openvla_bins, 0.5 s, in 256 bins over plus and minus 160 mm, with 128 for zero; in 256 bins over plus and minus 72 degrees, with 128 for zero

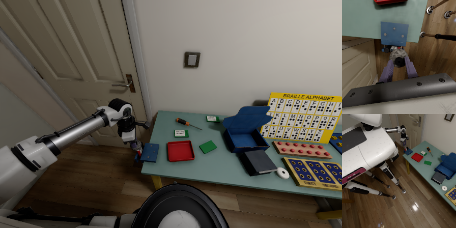R -184 141 574, 0 72 70, 21 68 -70, 31. Base. Camera 655, 0 -71 -70

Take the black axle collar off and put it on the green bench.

128 129 129 128 128 128 40 128 128 128
